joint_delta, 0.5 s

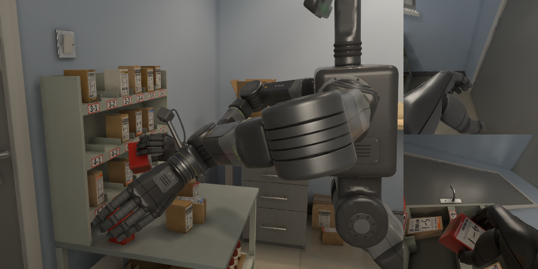R joints 88 37 -123 91 -80 -50 114, 615 -67 938, 94 27 -19, -11 80 60, 49, tips 16 12 124, 21 75 125, 4 75 125, -13 75 121, -28 90 109. L joints 107 80 -120 135 22 -91 170, 445 418 961, 77 0 -64, 0 -100 0, 75, tips 15 -2 125, 21 -92 126, 4 -92 125, -13 -92 122, -28 -94 108. Torso joints 265. Base. Camera 103 998 1237, 27 -94 -19, -96 -28 -1

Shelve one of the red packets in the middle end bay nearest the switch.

R585426488503611596256485t500515498i500490498m500496499r500498500l500500500 L500500500500500500500499t500500500i500500500m500500500r500500500l501500500 B500500500
